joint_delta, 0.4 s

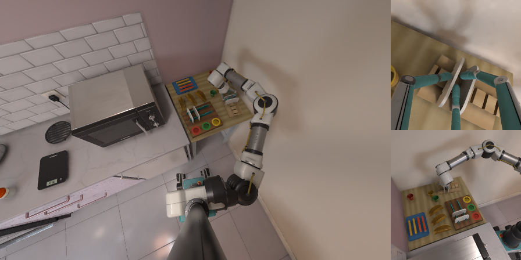R joints 112 33 -123 64 -100 89 21, 694 -403 948, 7 -58 -81, -99 -12 -1, 19, tips 0 -16 200, 14 8 200, -14 8 199. Torso joints 313. Base. Camera 92 -17 1814, 38 -6 -92, -16 -99 0

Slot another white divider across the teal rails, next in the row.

R498499500498500498500485t500509500i492495500m505497501 B500500500
